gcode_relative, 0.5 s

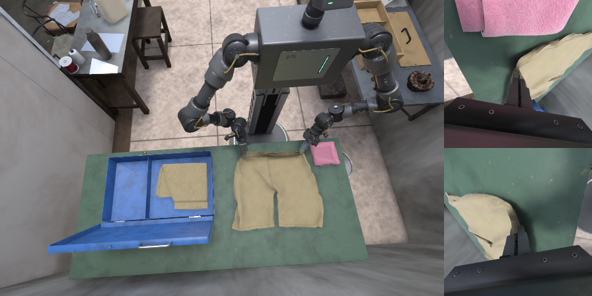R 306 -208 51, 56 15 -82, -82 0 -57, 3. L 301 132 64, 51 -44 -74, 83 0 56, 2. Base. Camera 710 -332 1333, -34 -1 -94, 6 100 -3

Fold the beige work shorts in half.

T1 G91 G1 X-2.6 Y-0.7 Z-5.7 A0.0 B0.0 C0.0 S0.0
T2 G91 G1 X-5.3 Y0.0 Z-7.6 A0.2 B0.5 C0.0 S0.2
